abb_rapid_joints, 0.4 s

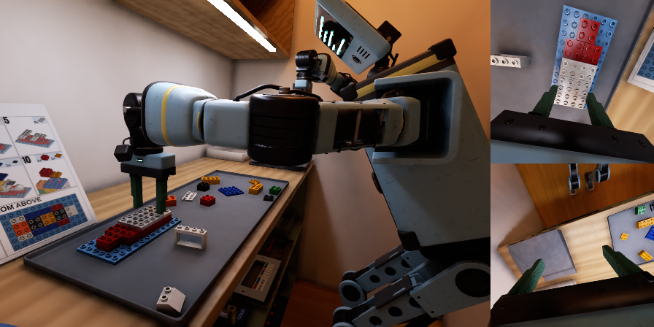R joints 152 46 -90 113 -59 102 -110, 401 -200 1126, -1 0 -100, 0 100 0, 110. L joints 111 65 -81 77 86 -92 -73, 538 511 899, -1 0 -100, 100 10 -1, 55. Torso joints 386. Camera 115 890 1125, 43 -87 -22, -89 -46 6
T_ROB_R: MoveAbsJ [151.6,46.3,-90.3,113.3,-58.7,102.3,-109.6], vmax, fine, tool0;
T_ROB_R: g_MoveTo 110.0;
T_ROB_L: MoveAbsJ [110.9,65.3,-80.6,77.1,86.2,-92.3,-72.9], vmax, fine, tool0;
T_ROB_L: g_MoveTo 55.0;
Set_torso [386.1];

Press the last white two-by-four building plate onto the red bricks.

T_ROB_R: MoveAbsJ [151.7,46.3,-90.2,113.3,-58.7,102.3,-109.5], vmax, fine, tool0;
T_ROB_L: MoveAbsJ [113.6,57.3,-82.5,82.5,86.6,-93.5,-50.5], vmax, fine, tool0;
T_ROB_L: g_MoveTo 29.3;
